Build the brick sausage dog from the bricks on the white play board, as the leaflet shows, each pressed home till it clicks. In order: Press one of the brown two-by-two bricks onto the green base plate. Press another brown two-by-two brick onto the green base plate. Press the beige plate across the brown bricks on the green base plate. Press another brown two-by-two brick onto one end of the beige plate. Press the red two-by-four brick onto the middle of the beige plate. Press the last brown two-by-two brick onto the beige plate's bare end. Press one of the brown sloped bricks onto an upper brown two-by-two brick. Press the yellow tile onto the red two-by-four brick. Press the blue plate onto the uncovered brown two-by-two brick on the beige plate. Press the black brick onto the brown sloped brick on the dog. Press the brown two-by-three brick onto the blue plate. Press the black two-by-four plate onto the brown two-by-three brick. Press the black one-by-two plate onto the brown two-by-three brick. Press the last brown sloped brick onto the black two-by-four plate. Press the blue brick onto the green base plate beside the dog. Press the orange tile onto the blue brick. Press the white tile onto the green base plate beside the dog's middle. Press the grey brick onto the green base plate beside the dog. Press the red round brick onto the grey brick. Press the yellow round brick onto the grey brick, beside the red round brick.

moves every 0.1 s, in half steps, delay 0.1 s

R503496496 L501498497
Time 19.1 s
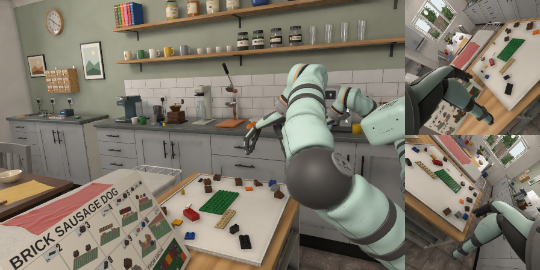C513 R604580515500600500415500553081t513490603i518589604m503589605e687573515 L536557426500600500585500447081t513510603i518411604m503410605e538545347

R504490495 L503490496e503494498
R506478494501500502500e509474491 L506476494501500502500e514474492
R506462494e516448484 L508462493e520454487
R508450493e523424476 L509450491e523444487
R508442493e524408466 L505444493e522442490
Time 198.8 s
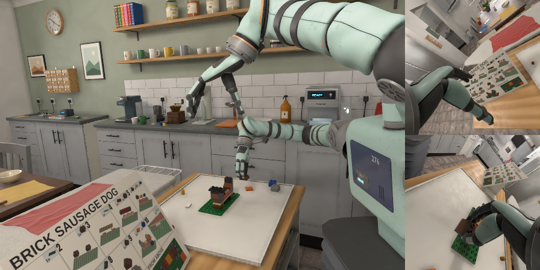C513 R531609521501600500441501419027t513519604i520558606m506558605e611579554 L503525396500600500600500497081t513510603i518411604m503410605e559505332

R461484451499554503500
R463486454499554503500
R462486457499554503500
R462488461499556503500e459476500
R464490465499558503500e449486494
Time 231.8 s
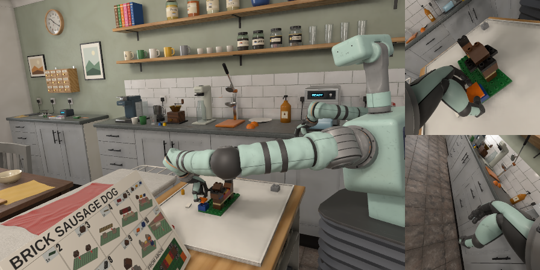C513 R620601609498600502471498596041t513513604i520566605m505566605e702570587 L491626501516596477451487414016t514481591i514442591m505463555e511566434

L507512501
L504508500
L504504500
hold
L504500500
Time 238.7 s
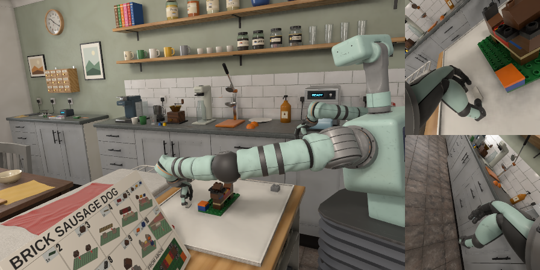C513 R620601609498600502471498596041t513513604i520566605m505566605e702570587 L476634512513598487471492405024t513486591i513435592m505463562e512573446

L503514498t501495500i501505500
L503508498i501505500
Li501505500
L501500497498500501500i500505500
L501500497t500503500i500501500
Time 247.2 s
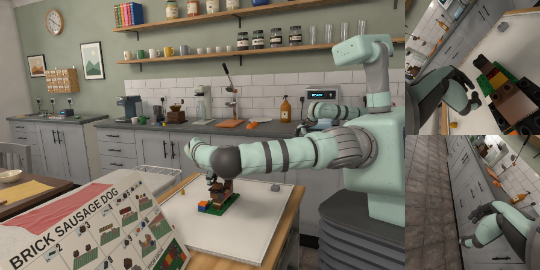C513 R620601609498600502471498596041t513513604i520566605m505566605e702570587 L504614522499600501462500407002t514471590i515450592m505463562e511561431

L571450517501460497500e502456495
L576464517501456497500
L579474518499454498500
L580482520499454498500
L580486520500454500500
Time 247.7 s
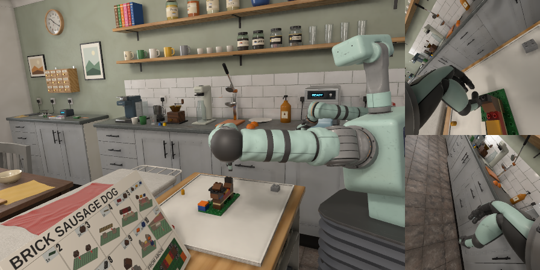C513 R620601609498600502471498596041t513513604i520566605m505566605e702570587 L524605527499600500503500400002t514471590i515450592m505463562e511551432

L580490520500452500500
L580494520502452499500
L580500520502452499500
L581504519501452497500
L580510517499452498500
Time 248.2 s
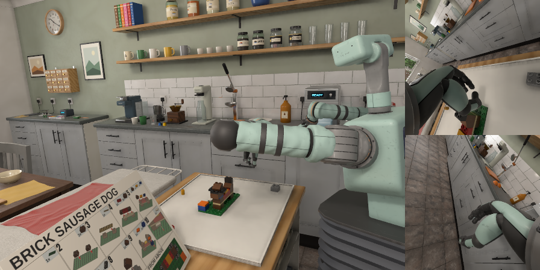C513 R620601609498600502471498596041t513513604i520566605m505566605e702570587 L546605533500600500546500411002t515471590i515450592m505463562e513549453

L579516518500454500500
L577524519500454500500
L573532516500456500500
L560540513500464500500
L543546508500472500500
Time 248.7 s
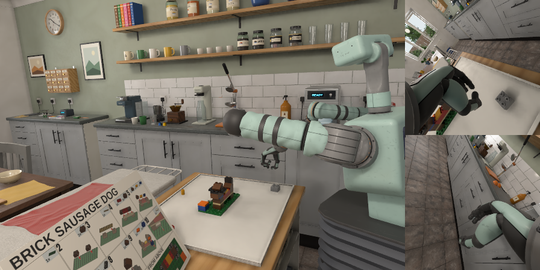C513 R620601609498600502471498596041t513513604i520566605m505566605e702570587 L566613539499600499577500437002t515471590i515450592m505463562e526547483

L525540504502484499500
L511528499502494499500
L503514496
hold
L501498497500500500500
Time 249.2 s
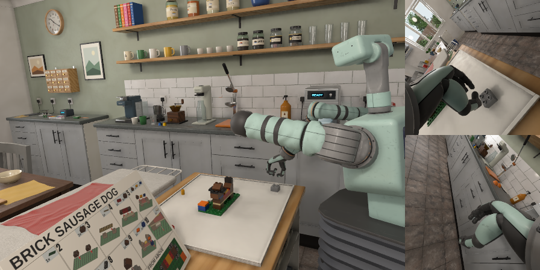C513 R620601609498600502471498596041t513513604i520566605m505566605e702570587 L569620539500600500582500443002t515471590i515450592m505463562e530550488

hold
hold
Lt500503504i499496505m500500504
Lt500514511i499484512m499498517
Lt501526514i501472513m498481535
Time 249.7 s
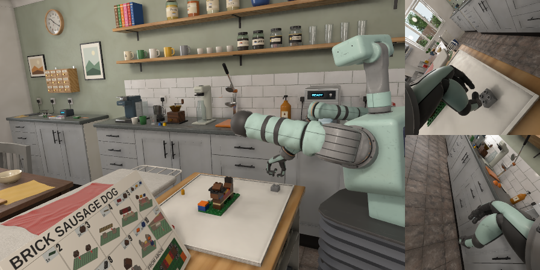C513 R620601609497600502471498596041t513513604i520566605m505566605e702570587 L569620540500600500582500443008t515475595i514445598m505464568e530550489

Lt499532510i503468507m498457538
Lt499527502i504479501m500456525
Lt498516499i505490499m502464509
Li503496499m502481500
Li502497499
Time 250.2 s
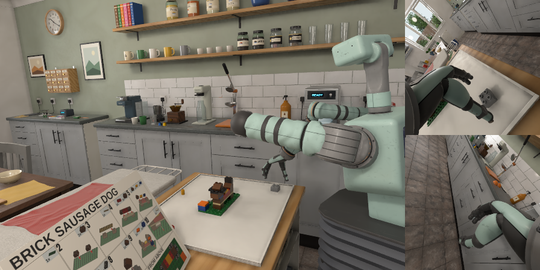C513 R620601609497600502471498596041t513513604i520566605m505566605e702570587 L569620540500600500582500443081t513509604i519412605m505414606e530550488

hold
hold
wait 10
L500498496t500493501i500502500m500503500
L500500496t500487501i500507500m500508500
L500500496t500484501i500511500m500512500
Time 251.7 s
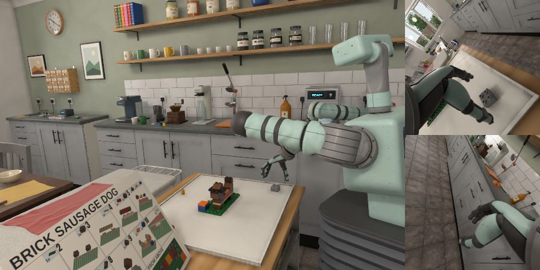C513 R620601609497600502471498596041t513513604i520566605m505566605e702570587 L569621539500600500582500443081t513507604i520415606m505412605e530550488

L500502496t500487500m500512500
L500508496t500494500i500509499m500512500
L500516496t500495500i501500500m500502500
L500522496t500490500i500504500m500504500
L499524498t500496500i500504500m500504500
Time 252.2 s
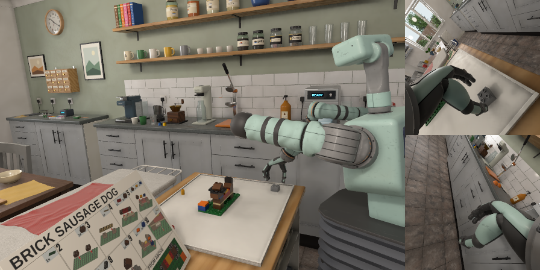C513 R620601609497600502471498596041t513513604i520566605m505566605e702570587 L569624539500600500582500443053t513492604i520426605m505426605e530553489

L499524498t500495500i500511500m500510500
L500522496t500499500i500501500m500501500
L500514496t500492500i500502500m500502500
L501508497t500497500i500503500m500504500
Lt500497500i500505500m500505500
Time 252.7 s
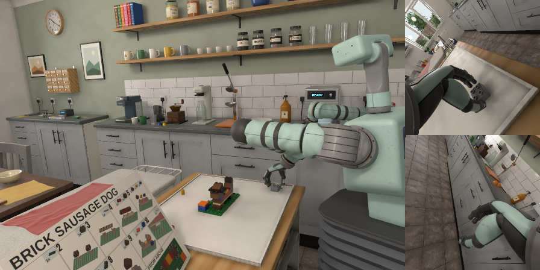C513 R620601609497600502471498596041t513513604i520566605m505566605e702570587 L569630539500600500582500443039t513483604i520432605m505432605e530557489

Lt500497500i500505500m500505500
Li500505500m500505500
Lt500497500i500505500m500505500
Lt500499500i500505500m500505500
Lt500498500i500502500m500501500
